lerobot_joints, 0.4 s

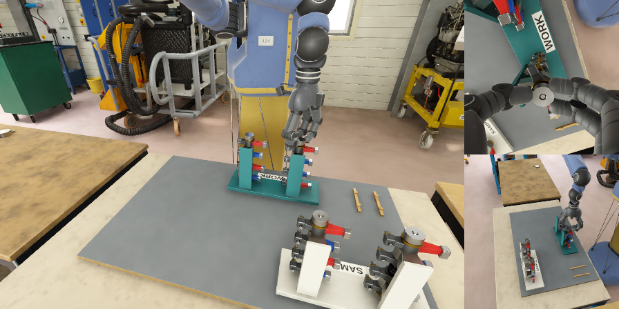R joints 112 21 -112 107 -70 15 38, 720 -17 194, 0 2 -100, -73 69 1, 19, tips 0 -22 159, 15 18 159, -15 21 159. Torso joints 687. Base. Camera 1342 -215 525, -86 0 -51, 1 100 -1
{"j1.pos": 111.9, "j2.pos": 21.4, "j3.pos": -112.5, "j4.pos": 106.8, "j5.pos": -69.9, "j6.pos": 15.2, "j7.pos": 37.7, "grip.pos": 12, "thumb_x.pos": 0.0, "thumb_y.pos": -22.1, "thumb_z.pos": 158.5, "index_x.pos": 15.2, "index_y.pos": 17.8, "index_z.pos": 159.3, "middle_x.pos": -15.2, "middle_y.pos": 20.5, "middle_z.pos": 159.0, "t1.pos": 686.7, "forward.pos": 0.0, "left.pos": 0.0, "turn_left.pos": 0.0}

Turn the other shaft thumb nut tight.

{"j1.pos": 109.2, "j2.pos": 22.0, "j3.pos": -108.6, "j4.pos": 106.8, "j5.pos": -73.5, "j6.pos": 13.0, "j7.pos": 82.8, "grip.pos": 3, "thumb_x.pos": 0.0, "thumb_y.pos": -17.0, "thumb_z.pos": 155.9, "index_x.pos": 15.2, "index_y.pos": 14.7, "index_z.pos": 157.4, "middle_x.pos": -15.2, "middle_y.pos": 18.2, "middle_z.pos": 158.3, "t1.pos": 685.7, "forward.pos": 0.1, "left.pos": 0.0, "turn_left.pos": 0.0}
